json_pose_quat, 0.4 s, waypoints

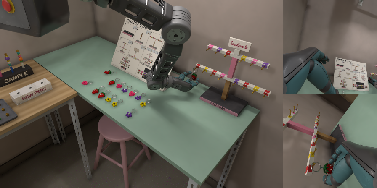R 437 -547 93, 95 -31 1, -28 -87 -41, 23, tips 15 21 124, 15 74 126, 6 43 73, -10 40 66. L 242 254 328, 15 -84 -52, -92 7 -38, 96, tips 15 12 123, 21 -106 124, 4 -106 125, -13 -107 122. Base. Camera -551 -703 724, 72 33 -61, 41 -91 0
{"right": {"position": [0.437, -0.547, 0.093], "rotation": [0.038, -0.657, 0.253, -0.710], "gripper": 0.023, "thumb": [0.015, 0.021, 0.124], "index": [0.015, 0.074, 0.126], "middle": [0.006, 0.043, 0.073], "ring": [-0.010, 0.040, 0.066]}, "left": {"position": [0.242, 0.254, 0.328], "rotation": [0.221, 0.523, -0.698, 0.436], "gripper": 0.096, "thumb": [0.015, 0.012, 0.123], "index": [0.021, -0.106, 0.124], "middle": [0.004, -0.106, 0.125], "ring": [-0.013, -0.107, 0.122]}, "base": [0.000, 0.000, 0.000]}

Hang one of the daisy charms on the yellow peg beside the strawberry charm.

{"right": {"position": [0.404, -0.535, 0.089], "rotation": [0.037, -0.680, 0.269, -0.681], "thumb": [0.015, 0.020, 0.124], "index": [0.015, 0.073, 0.126], "middle": [0.006, 0.043, 0.074]}}
